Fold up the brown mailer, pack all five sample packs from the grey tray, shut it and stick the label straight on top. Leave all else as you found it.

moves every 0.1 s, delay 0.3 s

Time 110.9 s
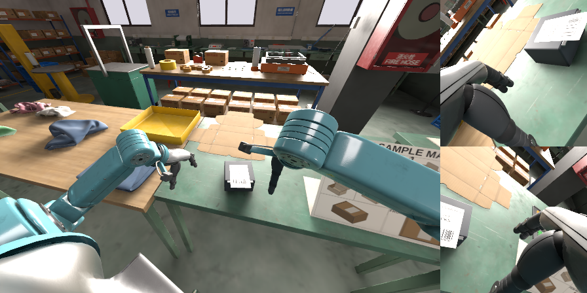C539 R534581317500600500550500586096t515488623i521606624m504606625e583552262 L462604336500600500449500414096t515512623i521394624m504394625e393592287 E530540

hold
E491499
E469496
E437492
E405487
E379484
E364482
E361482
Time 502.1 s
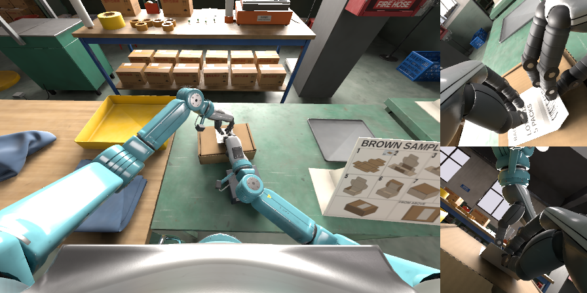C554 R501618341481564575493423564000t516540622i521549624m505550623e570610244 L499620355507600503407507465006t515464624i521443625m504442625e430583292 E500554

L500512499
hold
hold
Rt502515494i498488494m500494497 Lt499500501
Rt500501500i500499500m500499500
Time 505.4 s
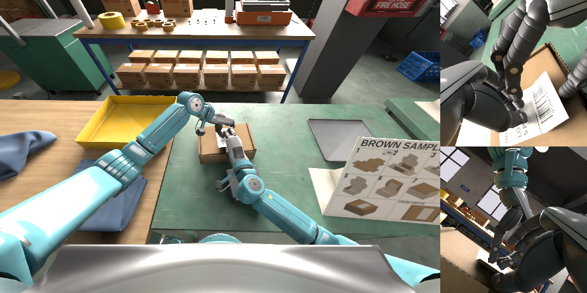C554 R501616339481564575493423564050t515511624i521576626m504576625e571610244 L500621353507600503407507465006t515463625i521443625m504442625e429585291 E500554

R503486497483498497500t500511500e501496521
R502483502484497497500t500509499
R501488502490498498500
R500496501 Lt500501501
Lt500501501
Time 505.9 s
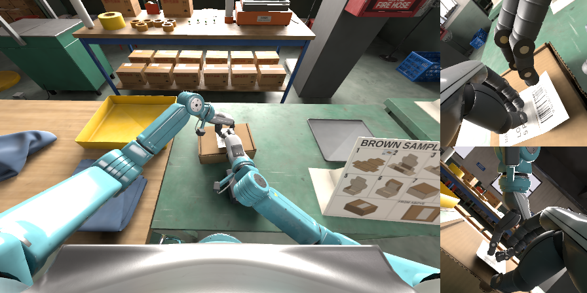C554 R502611333490580559487440579048t515513625i521576626m504576625e570609247 L500621353507600503407507465006t515464624i521443625m504442625e429585291 E500554

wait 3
R500501502
hold
R501501502
hold
hold
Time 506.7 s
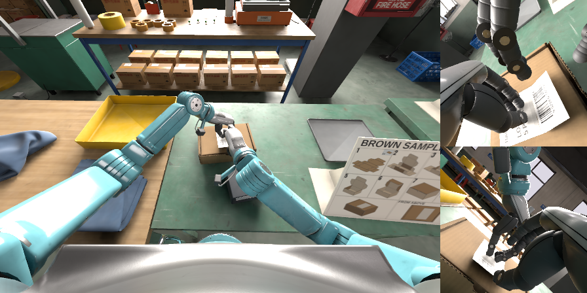C554 R502608332491585552485448584044t515517624i521576626m504576625e569608252 L500621353507600503407507465006t515464624i521443625m504442625e429585291 E500554

hold
R502500505492497498500t500505500i500494500m500494500 L499500500500503500500
R504498508485495497500t500510500i500488500m500489500 L495489500500505500500
R503495509483494496500t500511500i500487500m500488500 L477483499500504499500
R501496509483495496500t500511500i500494500m500494500 L459486493t500500499
R498499517484497496500t500503500i500496500m500495500 L455496484
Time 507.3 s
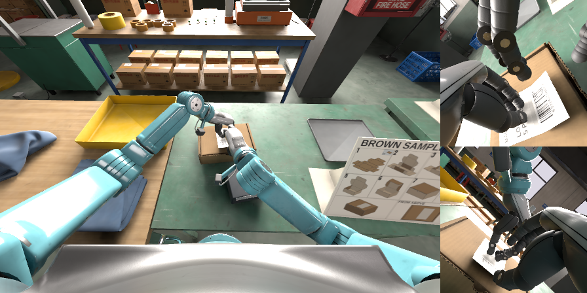C554 R502609333491587548483452586042t515518624i521575626m504575625e569608254 L499621353506600502406507467006t515463624i521443625m504442625e429584291 E500554

R495503527486499496500t500503500e490481538 L461505478
R493508535488499497500t500502499i500496499m500498499e498473543 L472512480
R494513541490500498500t501511497i499491497m500496498e498471539 L484515486
R495517542493501498500t499500500i500499500m500499500e490478528 L493515493
R494519538496500499500t500505499i500497499m500498500 L498513498
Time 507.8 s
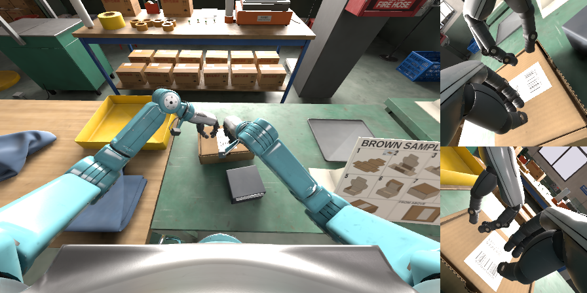C554 R502608340495598519474480594018t516530624i521562626m504563626e565600271 L481616346507600503405508470007t515464624i521443625m504442625e413587285 E500554

R496513523498500500500t501510497i500495498m500496499 L499508500
R499505509t500498501i500503500m500501500
Ri500506502 Lt500500501
hold
Lm500500501
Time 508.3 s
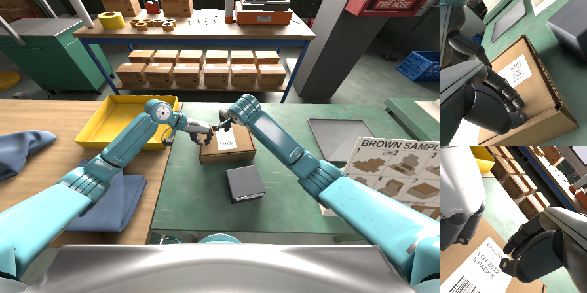C554 R500616358498600506473494596005t516538622i521556624m504559625e560590286 L477622343507600503405508470006t515464624i521443625m504442625e409589281 E500554

Lt499501501
R500504500500499500500
R500510500 L500506500
R500515500500499500500
R500515500
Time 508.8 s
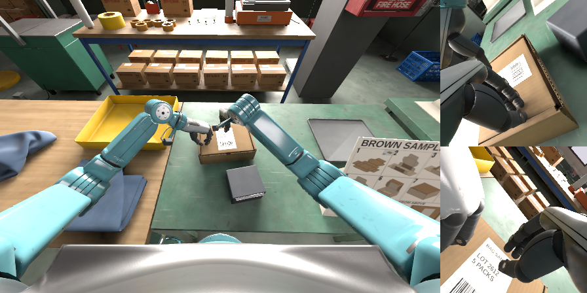C554 R499616359498600507473493596014t515533624i521561626m504561625e560590286 L477622343507600503405508470005t515463624i521443625m504443625e409589281 E500554

R500511500
R500507500
R501507495 Lt499502500
R502507485
R503507477t500497501
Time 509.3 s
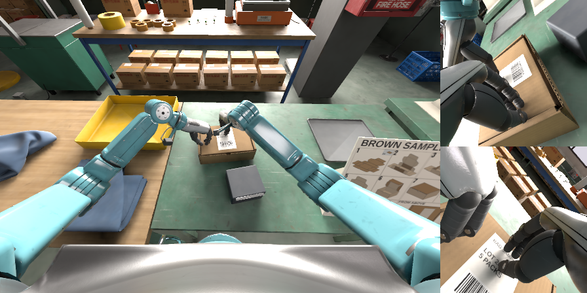C554 R499621359498600507472492596014t515532624i521561626m504561625e560591284 L477621343507600503405508470005t515463625i521443625m504443625e409589281 E500554

R503506473t500494502
R504507473t500493502
R503507474t500492502i500499499
R497506479t500490502 Lm499499500
R486506488t500489503
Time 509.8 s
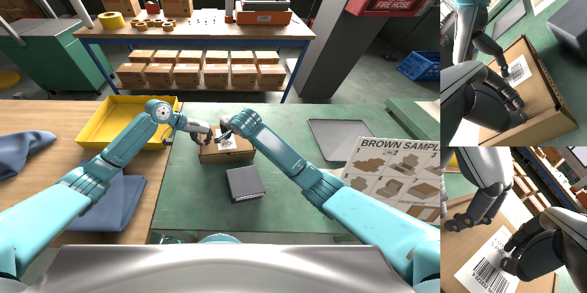C554 R500621351497600508472492596009t515537623i521562626m504561625e563595279 L477622343507600503405508470006t515463624i521443625m504443625e409589281 E500554

R481506500t500488503
R487506512 Lt500502500m500499500
R494506521t504493502
R497507526t507500501
R497508528t507509500e493490513
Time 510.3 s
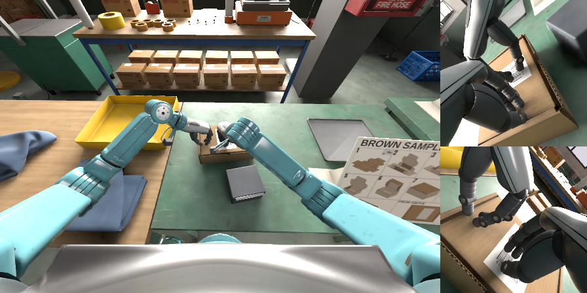C554 R496621343498600508472492596014t512532624i521561625m504561625e562598277 L477622343507600503405507470006t515463624i521443625m503443625e409589281 E500554

R497508527t506514499 Lm501499501
R504508522t504519498
R516508514t502521496 Lt501502501
R525509508t500522495 Lm500500501
R528508505t497516496
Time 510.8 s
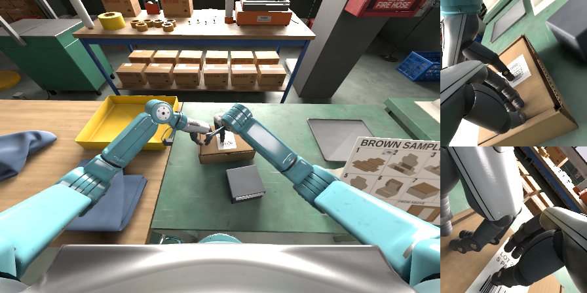C554 R494620355498600506472494596030t516516627i521561625m504561625e556592284 L477622343507600503405508470006t514464624i521443625m504442625e409589281 E500554

R523506498t496508498
R513505486t496499500 Lt501502501
R507506477t498499500i500496499m500498500 Lm500499501
R504506474t498492502i500499500m500500501
R503506474t499492503
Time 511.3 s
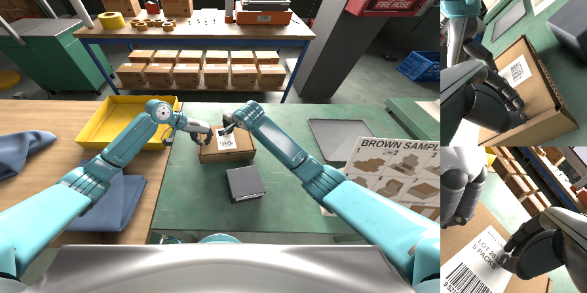C554 R504621358497600507472492596005t518541622i521561625m504561625e564592283 L477621343507600503405508470006t515464624i521443625m504443625e409589281 E500554

R503505474t499490503i500501501
R503503480t499489503 Lm499498500
R502498490t499489503
R498488500t499489502 Lt501502500
R494476507
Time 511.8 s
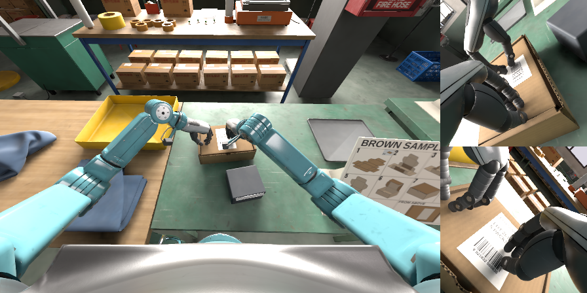C554 R506621346497600508472491596008t516538623i521561625m504561626e569597275 L477621343507600503405508470006t515464625i521443625m504443625e409589281 E500554

R494476508t500502500 Lm501500500
R497487504t501505499
Re501496504 Lm500501500
hold
R500501501
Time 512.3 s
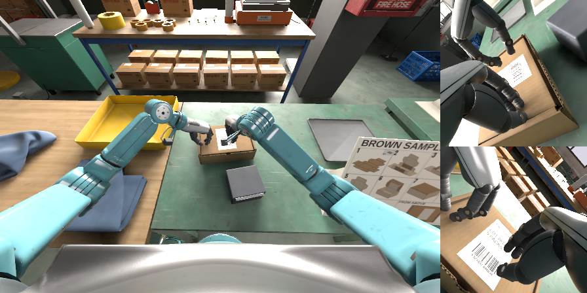C554 R505614345498600507472493596019t514527625i521561625m504561626e568595278 L477621343507600503405508470006t515464624i521443625m504442625e409589281 E500554

Lt500502501m500500501
R505493498t500495500i500506500m500505500 L500497500t500509500i500494500m500493500
R515480493501498500500t500489500i500511500m500511500 L500481500t500517500i500488500m501486500
R526473487503496501500t500484500i500516500m500516500 L496468495501497499500t500524499i500483500m501481500
R535475479505492503500t500482500i500517500m500518500 L488467485502493497500t500519499i500482500m500483500
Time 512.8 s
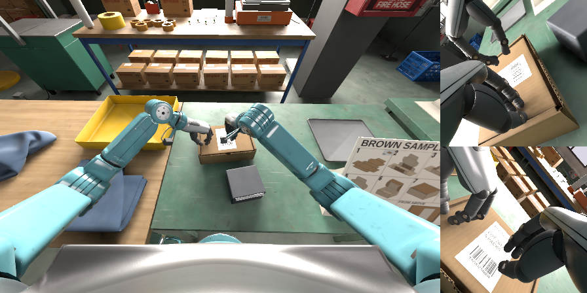C554 R505613345498600507472493596014t515532624i521561625m504561626e568594279 L477622343507600503405508470006t515464624i521443625m504443625e409589281 E500554

R539479474507490503500t500482500i500518500m500518500 L481472478502489495500t500515500i500482500m500484500
R541480474508489503500t500482500i500517500m500517500 L477475474503487494500t500513500i500482500m499484500
R541480475507489503500 L476476472503486494500t500512501i500485500m500486500
R541480474507489504500 L476476471503486494500t500508500
R531485479506491503500 L476476471503486493500
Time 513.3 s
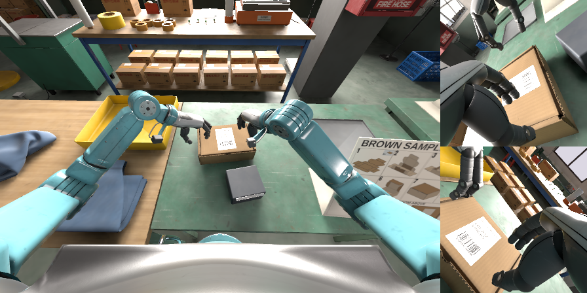C554 R519601337493599514463484591056t515511625i521583626m504583626e584593272 L472608337510599506409512461054t515489624i521420625m504420625e401588277 E500554

R515493490 L475476471503485493500
L481482478502489495500
L491492490501495498500
hold
hold
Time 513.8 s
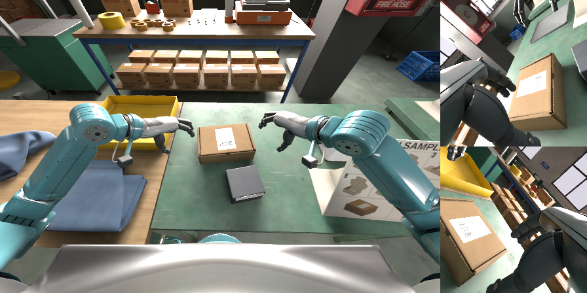C554 R536592326485596524450472582080t515499625i521594626m504594626e607585256 L459594322520597517425526439080t515500624i521406625m504406625e384588258 E500554

hold
hold
hold
R499500499
R499499499 L500500500
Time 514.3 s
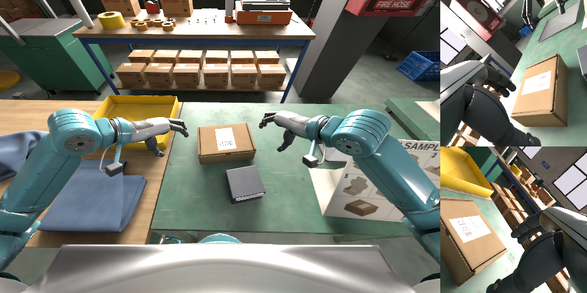C554 R536592326486596524450472582080t515499625i521594626m504594626e607585256 L457592319521596519428528436080t515501624i521406625m504406625e382587255 E500554

hold
hold
hold
hold
hold
hold
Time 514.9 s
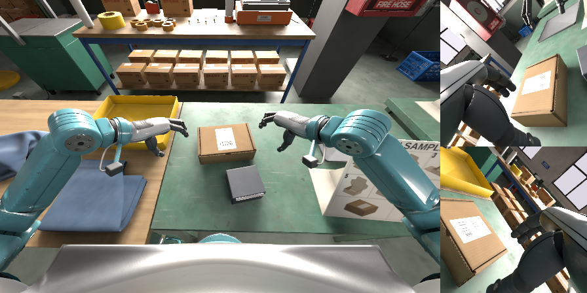C554 R536592326485596524450472582080t515499625i521594626m504594626e607585256 L457592319521596518428528436080t515501624i521406625m504406625e382587255 E500554

hold
hold
hold
hold
hold
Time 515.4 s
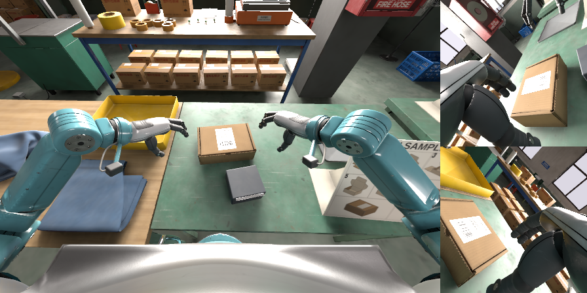C554 R536592326486596524450472582080t515499625i521594626m504594626e607585256 L457592319521596518428528436080t515501624i521406625m504406625e382587255 E500554

done
